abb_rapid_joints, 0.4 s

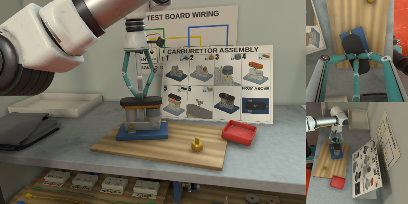R joints -10 119 18 113 -64 79 72, 422 -332 148, 0 0 -100, -74 67 1, 10, tips 0 -12 198, 10 6 199, -10 3 198. Torso joints 277. Base. Camera -323 -539 370, 93 21 -31, 20 -98 -6
MoveAbsJ [-10.4,119.3,17.9,113.4,-64.1,79.1,71.6], vmax, fine, tool0;
g_MoveTo 10.1;
Set_thumb [0.0,-12.2,197.9];
Set_index [9.7,5.9,198.6];
Set_middle [-10.5,2.7,198.2];
Set_torso [277.2];
Set_base [0.0,0.0,0.0];

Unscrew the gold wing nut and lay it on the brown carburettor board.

MoveAbsJ [-14.9,114.9,25.5,113.2,-67.5,83.6,7.6], vmax, fine, tool0;
g_MoveTo 0.0;
Set_thumb [0.0,-8.6,196.9];
Set_index [1.8,-0.2,195.6];
Set_middle [-0.6,4.1,196.2];
Set_base [0.0,0.2,0.0];
